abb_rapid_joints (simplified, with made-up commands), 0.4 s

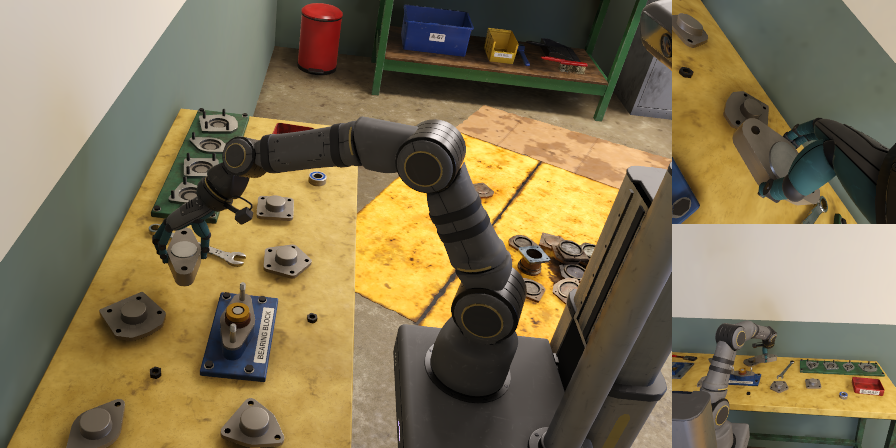R joints 21 25 1 89 31 38 -53, 572 -114 77, -1 0 -100, 97 22 -1, 51, tips 13 9 105, 20 72 105, 5 72 105. Torso joints 469. Base. Camera 355 809 836, -4 -81 -58, -99 -3 11
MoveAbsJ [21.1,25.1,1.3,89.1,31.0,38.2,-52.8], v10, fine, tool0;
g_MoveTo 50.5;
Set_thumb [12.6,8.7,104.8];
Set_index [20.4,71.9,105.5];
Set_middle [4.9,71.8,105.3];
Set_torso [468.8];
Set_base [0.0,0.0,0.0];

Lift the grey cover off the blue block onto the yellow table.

MoveAbsJ [24.4,30.9,4.9,90.6,35.2,32.7,-61.2], v150, fine, tool0;
g_MoveTo 35.6;
Set_thumb [15.6,46.2,93.7];
Set_index [18.3,50.7,102.4];
Set_middle [4.8,51.7,100.2];
Set_base [0.1,-0.1,0.0];
